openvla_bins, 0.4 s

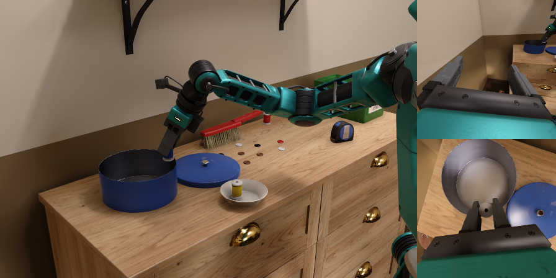R -103 19 1081, -45 76 47, 31 -36 88, 26. L 121 164 346, -85 -12 51, 52 -5 85, 94. Camera 557, -1 -93 -37

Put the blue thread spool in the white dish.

201 132 116 128 133 131 1 128 128 128 128 128 128 255
